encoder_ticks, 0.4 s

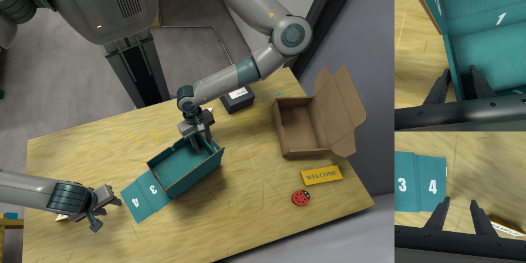R joints 66 52 -91 102 -110 74 -131, 550 -319 41, 0 0 -100, 9 -100 0, 50. L joints 73 25 -117 119 38 -77 114, 497 91 18, 36 2 -93, 8 -100 1, 49. Torso joints 810. Base. Camera 769 -34 836, -39 15 -91, 45 89 -5
2798,2639,1007,3214,799,2885,555,50,2881,2328,713,3396,2476,1177,3350,49,810,0,0,2048

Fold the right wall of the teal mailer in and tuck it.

2781,2595,1000,3125,798,2853,471,50,2869,2312,703,3370,2484,1179,3343,50,808,0,0,2048
